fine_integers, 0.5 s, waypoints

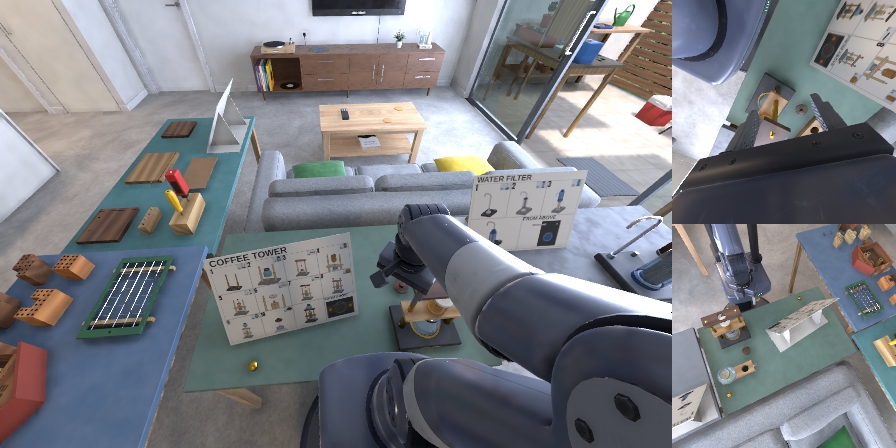R 275 -17 319, 1 -1 -100, 66 75 0, 74. Base. Camera 18 148 845, 66 -5 -75, -8 -100 0
27475,-1682,31887,10966,29308,-88,7362,0,0,0

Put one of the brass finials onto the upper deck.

26118,11122,26100,-2186,31297,9,7361,-12,-8,0
